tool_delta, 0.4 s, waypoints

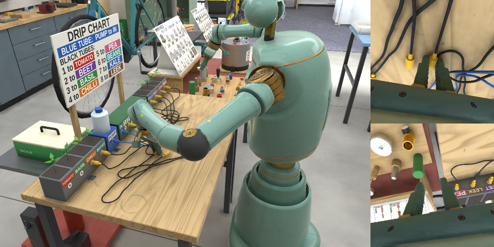R 86 536 1578, -40 91 12, -30 -1 -95, 30. L -124 677 985, 19 95 25, -78 -1 62, 13. Base. Camera 692, -1 49 87, 100 2 0

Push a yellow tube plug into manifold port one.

R500500500 L492502475499500498487 B500500500
